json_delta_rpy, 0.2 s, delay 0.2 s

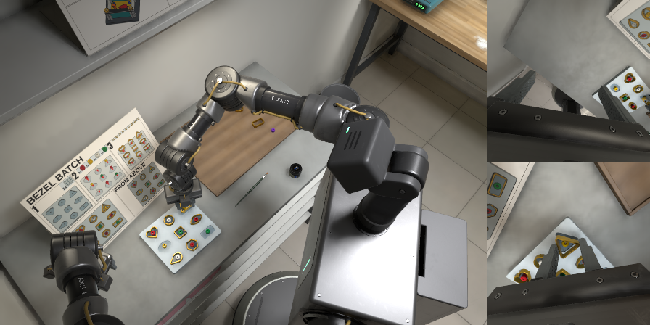R 514 -156 42, 0 0 -100, -86 -51 0, 36. L 602 193 191, 0 0 -100, 0 -100 0, 110. Base. Camera 223 358 1267, 11 -51 -86, -96 -27 4

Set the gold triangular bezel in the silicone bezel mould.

{"right": {"position": {"x": 0.0, "y": 0.2, "z": -5.7}, "rotation": {"roll": 0.0, "pitch": 0.0, "yaw": -0.2}, "grip": 0.28}}
